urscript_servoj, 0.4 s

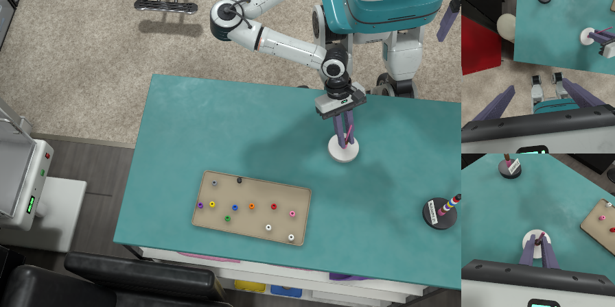R joints 92 67 -100 130 -119 64 55, 467 -229 860, 48 13 -87, 26 -97 0, 17. L joints 132 27 -91 105 -48 98 -100, 325 77 1109, 0 0 -100, 0 -100 0, 128. Torso joints 297. Base. Camera 1017 -551 2194, -39 -1 -92, 14 99 -6
servoj([1.6092, 1.1642, -1.7538, 2.2631, -2.0807, 1.1195, 0.9659]) # right
rq_move(222) # right
servoj([2.3118, 0.4786, -1.5824, 1.8301, -0.8459, 1.7089, -1.7409]) # left
rq_move(0) # left
set_torso([0.297])
set_base([0.000, 0.000, 0.0000])

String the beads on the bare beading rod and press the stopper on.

servoj([1.6067, 1.1630, -1.7544, 2.2617, -2.0828, 1.1188, 0.9674]) # right
rq_move(202) # right
